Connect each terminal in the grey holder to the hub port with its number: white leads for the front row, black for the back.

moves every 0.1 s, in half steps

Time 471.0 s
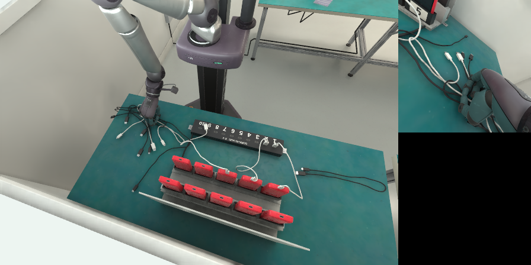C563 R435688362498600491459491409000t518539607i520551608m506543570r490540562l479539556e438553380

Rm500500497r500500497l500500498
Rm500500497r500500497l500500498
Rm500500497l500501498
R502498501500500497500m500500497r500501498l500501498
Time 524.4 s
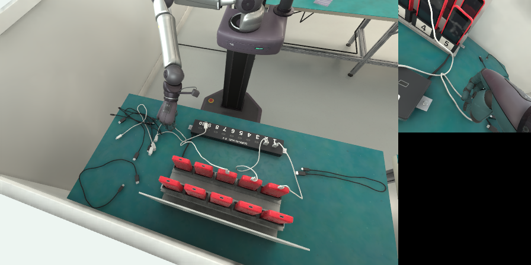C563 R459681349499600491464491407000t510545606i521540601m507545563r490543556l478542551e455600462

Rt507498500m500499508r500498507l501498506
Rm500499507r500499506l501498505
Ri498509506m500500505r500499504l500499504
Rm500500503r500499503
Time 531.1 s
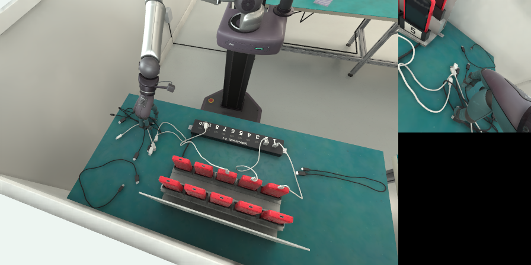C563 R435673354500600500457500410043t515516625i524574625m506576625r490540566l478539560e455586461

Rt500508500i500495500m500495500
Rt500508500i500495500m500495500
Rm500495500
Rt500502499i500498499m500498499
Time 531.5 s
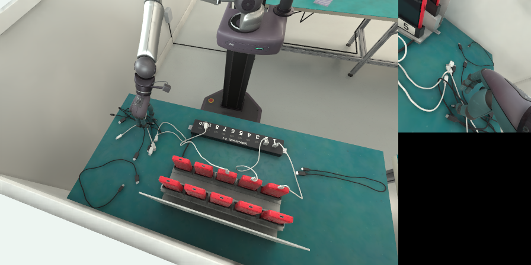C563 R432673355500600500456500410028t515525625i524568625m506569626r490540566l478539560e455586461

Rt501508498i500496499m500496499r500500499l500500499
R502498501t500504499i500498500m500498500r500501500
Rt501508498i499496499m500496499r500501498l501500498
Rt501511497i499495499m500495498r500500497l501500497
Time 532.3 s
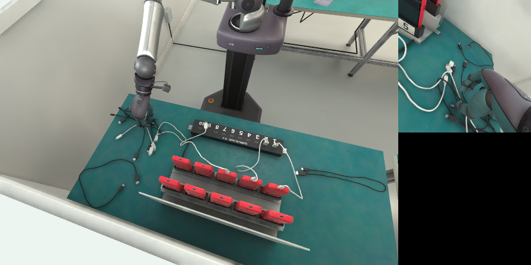C563 R432673355500600500456500410023t515528624i524566625m506566625r490540566l479539559e455586461

R502500501500504500500t500498500i500501500m500502500
R502508497500516500500
R503520492500530500500
R506538489499538502500e493528472
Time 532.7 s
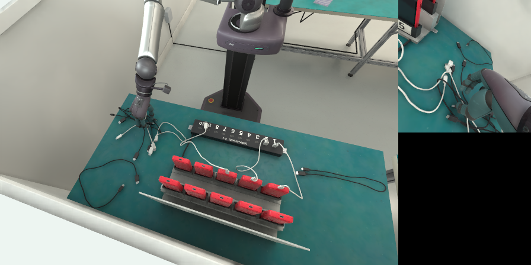C563 R432674354500600500451500413026t515527624i524567625m506568625r490540566l479539559e455586459

R506548489499538502500e492544474
R504540491499528502500
hold
hold
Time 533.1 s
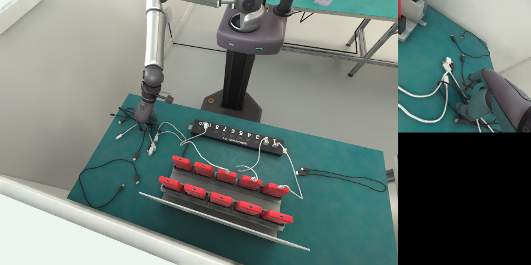C563 R432681353500600500437500422026t515526624i524567625m506568625r490540566l479539559e454591456

Rt500504500i500496500m500496500
hold
Rt500504500
Rt500503500i500496500m500496500
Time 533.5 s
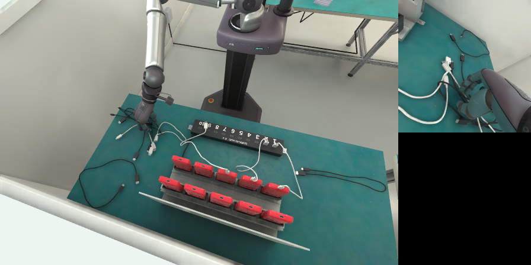C563 R432681352500600500436500423018t515530624i524563625m506564625r490540566l479539559e454592456

Rt500503500
Rt500503500i500496500m500496500
Rt500503500i500496500m500496500
Rt500503500i500496500m500496500
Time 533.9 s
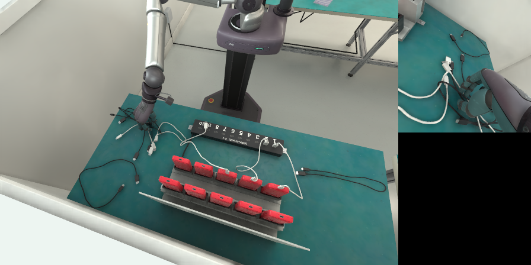C563 R432681352500600500436500423010t515534624i524559625m506559625r490540566l479539559e454592456

Rt500503500i500496500m500496500
Rt500503500i500496500m500496500
Rt500503500i500496500m500496500
Rt500501500i500495500m500496500
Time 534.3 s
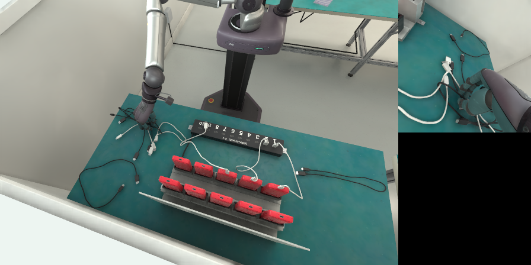C563 R432681352500600500436500423002t515537624i524554625m506555625r490540566l479539559e454592456

Rt500498500i500495500m500496500
Ri500495499m500495500
Ri499495499m500495500
Rt500501500i499498500m500497500
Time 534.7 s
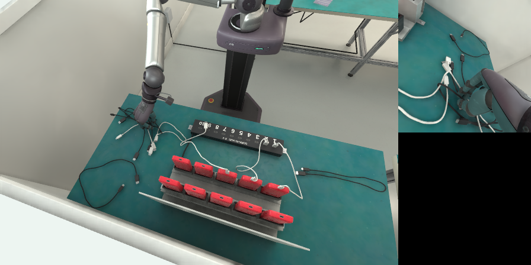C563 R432681352500600500437500423000t515534624i524548625m506550626r490540566l479539559e454592456

Rt500507498i499498499m500498498r500500499
Rt501513496i498495498m499496497r500500497l501500498
Rt501517495i498494498m499494496
Rr500500497l501500497
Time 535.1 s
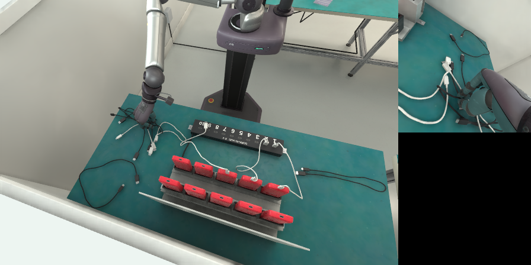C563 R432681352500600500437500423000t515537624i523546624m506549625r490540564l479539558e454592456

Rr500500497
Rr500500497l501500497
Rm500494497r500500497
Rr500500497l500500498
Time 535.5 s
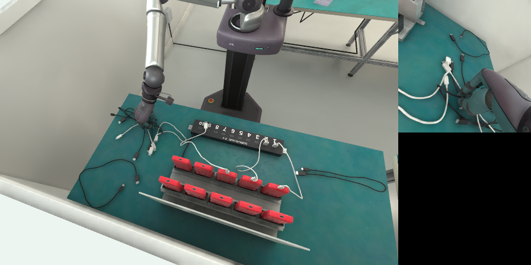C563 R432681352500600500437500423000t515539624i523547625m506549625r490540560l480539555e454592456

Rl500500498
Rr500501497l500501498
hold
R508498499500498500500l500501499
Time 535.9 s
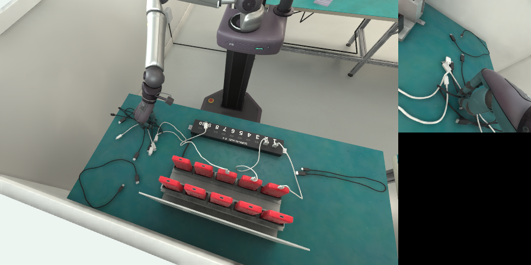C563 R432681352500600500437500423000t515539624i523547625m507549625r490541557l479540552e454592456

R522494494500492500500r499501499l500501499
R535492489500486500500
R546488484500482500500r500501499l500501499
R552488484500480500500r500502499
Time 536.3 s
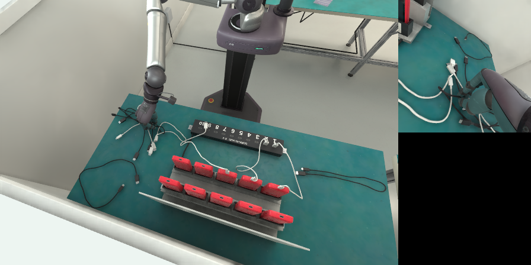C563 R436680351500600500441500419000t515539624i523547625m507549625r490542556l478541551e454591455

R553488485500480500500
R559488484498482499500
R566488481498482499500e500498490
R571488481498484499500
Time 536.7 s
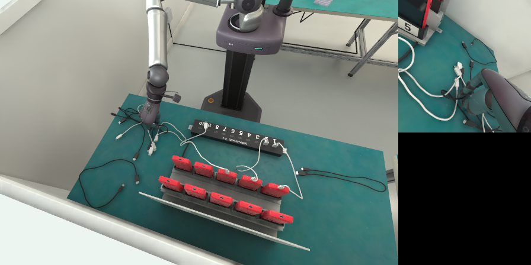C563 R441679350499600501448500415000t507541622i522545624m507551626r490543556l478541551e454589455

R570488482498484499500m499492496
R573488482498484496500t514510498i500498499m499492496
R561490488500486500500
R550492492498488499500
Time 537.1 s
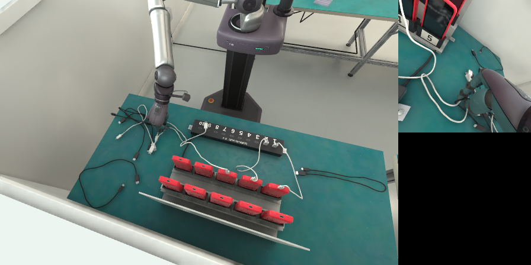C563 R451678347500600500455500411000t505542622i522542623m508551626r490543556l478541551e454588453

R536494494500490500500
hold
R515496496
hold
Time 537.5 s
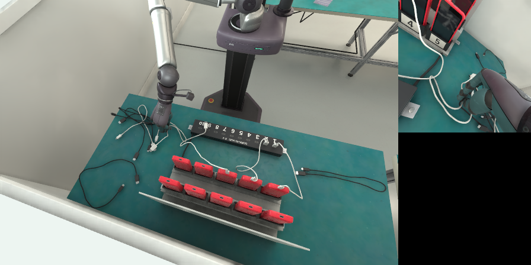C563 R454677347499600500459500409000t504542622i522542622m508551626r490543556l478541551e454588453

hold
hold
hold
hold
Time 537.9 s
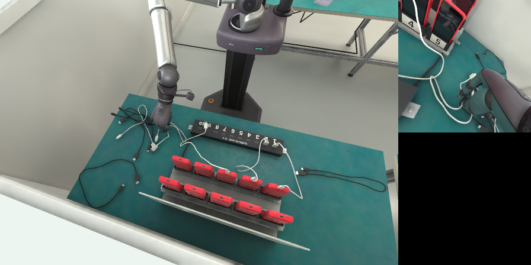C563 R454677347500600500459500409000t504542622i522542622m508551626r490543556l478541551e454588453

hold
hold
hold
hold
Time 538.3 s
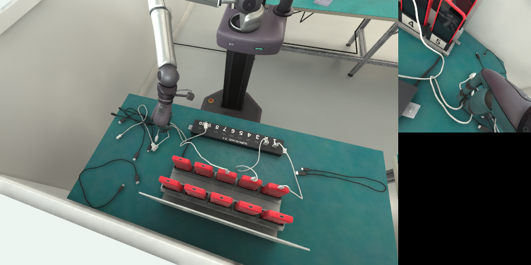C563 R454677347500600500459500409000t504542622i522542622m508551626r490543556l478541551e454588453

hold
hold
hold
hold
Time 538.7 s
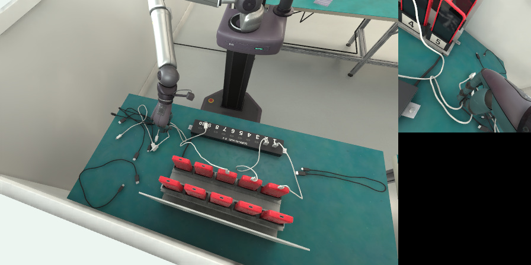C563 R454677347500600500459500409000t504542622i522542622m508551626r490543556l478541551e454588453

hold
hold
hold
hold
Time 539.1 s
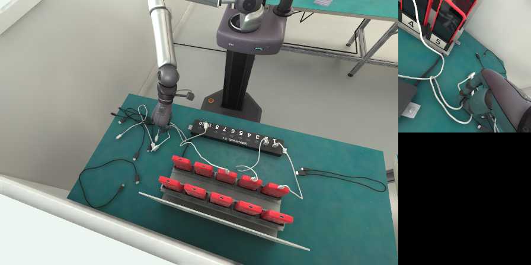C563 R454677347500600500459500409000t504542622i522542622m508551626r490543556l478541551e454588453

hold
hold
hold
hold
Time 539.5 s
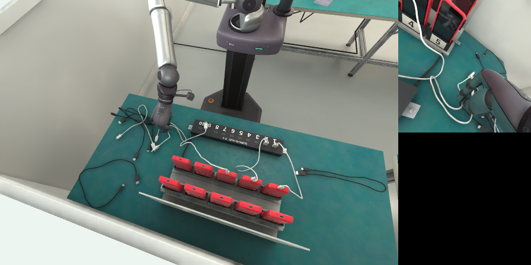C563 R454677347500600500459500409000t504542622i522542622m508551626r490543556l478541551e454588453

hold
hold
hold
R520494503500498500500
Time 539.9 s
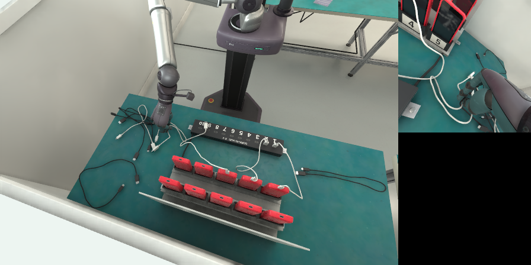C563 R454677347500600500459500409000t504542622i522542622m508551626r490543556l478541551e454588453

R532492507500494500500
R544492510500490500500
R551490512498488499500e502500511
R554490510498488499500t512510498e501502513
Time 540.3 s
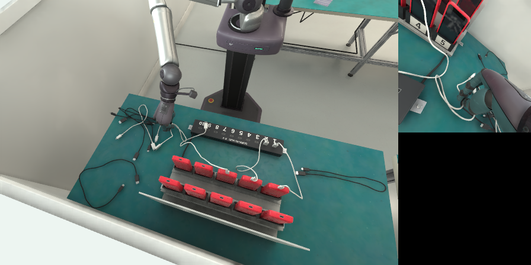C563 R458677349499600501462500408000t503543621i522541622m508551626r490543556l478541551e454587454

R560488509498488499500t513510498
R561488508498488499500
R564488507498488499500m498492496
R568488505498486499500
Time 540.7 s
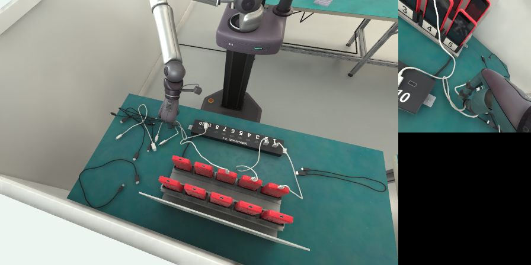C563 R462676351499600501466500406000t497542620i522541622m507548625r490543556l478541551e454587456

R572488506498486499500
R575486506498486499500t521511499
R576486504500486497500
R569488501
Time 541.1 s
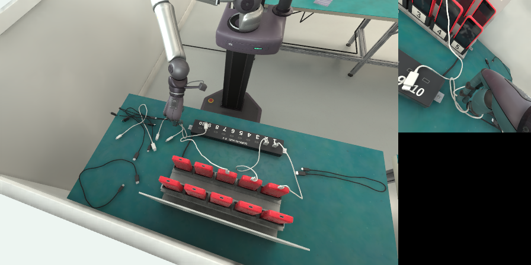C563 R468675353499600501471500404000t488542618i522541622m505542622r490543556l478541551e455586457

Rt528512501i500499500m500499500
Rm500499500
Rt531514502m500498500
Rt532515502
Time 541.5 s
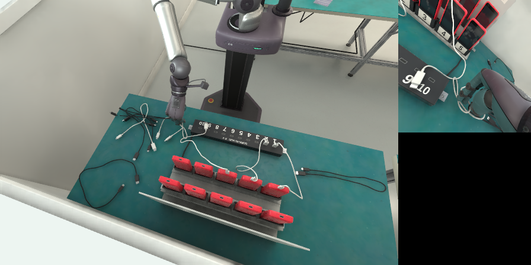C563 R470675354499600501473501404000t483540617i522540622m505541622r490543556l478541551e455585458

hold
hold
R500498500500500503500
hold
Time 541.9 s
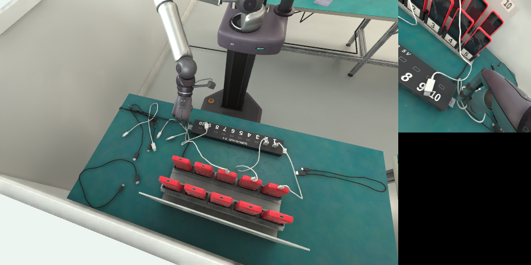C563 R476674352500600500475500403000t494544620i522540622m506542623r490543556l478541551e455585456

hold
hold
hold
hold
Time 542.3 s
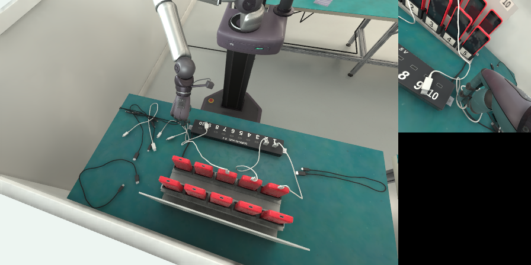C563 R475674352500600500475500403000t494544620i522540622m506542623r490543556l478541551e455585456

hold
hold
hold
hold
